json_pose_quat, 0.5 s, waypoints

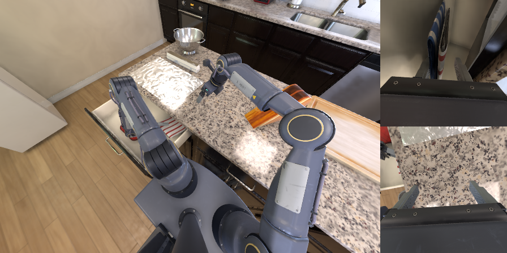R 448 296 1044, 3 34 -94, 99 -10 0, 110. L 252 460 780, 81 -45 -37, 39 -5 92, 47. Camera 23 47 1536, 39 33 -86, 65 -76 0
{"right": {"position": [0.448, 0.296, 1.044], "rotation": [0.115, -0.732, -0.660, -0.127], "gripper": 0.110}, "left": {"position": [0.252, 0.460, 0.780], "rotation": [0.505, 0.679, 0.471, 0.249], "gripper": 0.047}}

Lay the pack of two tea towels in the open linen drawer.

{"left": {"position": [0.251, 0.460, 0.778], "rotation": [0.495, 0.684, 0.479, 0.242], "gripper": 0.066}}
